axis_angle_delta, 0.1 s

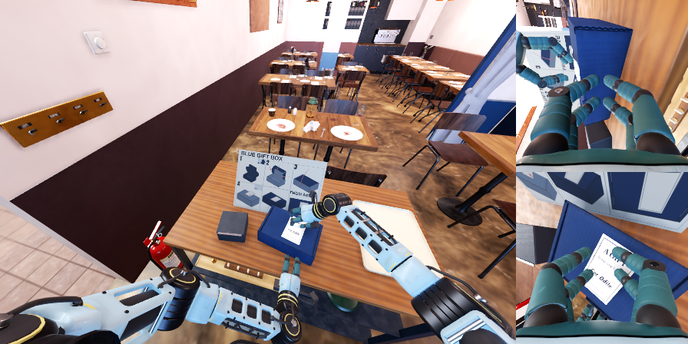R 566 -75 110, 21 44 -87, 21 -89 -40, 27, tips 19 -22 131, 19 21 131, -19 27 132, -19 -21 131. L 418 -64 55, 94 -9 -34, -34 3 -94, 5, tips 19 10 131, 19 -11 132, -19 -10 132, -19 9 131. Base. Camera 133 13 742, 74 13 -66, 18 -98 0

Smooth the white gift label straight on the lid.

right position: -0.3 2.5 -0.7; rotation: 0.57 -0.82 0.01 0.6; gripper: 2.7; index: 0.0 0.0 0.0; middle: 0.0 0.9 0.2; ring: 0.0 0.0 0.0
left position: 0.1 0.0 -0.1; rotation: -0.51 0.85 -0.14 0.1; gripper: 0.3; thumb: 0.0 0.0 0.0; index: 0.0 0.1 -0.1; middle: 0.0 0.0 0.0; ring: 0.0 0.0 0.1
base: 0.0 0.0 0.0
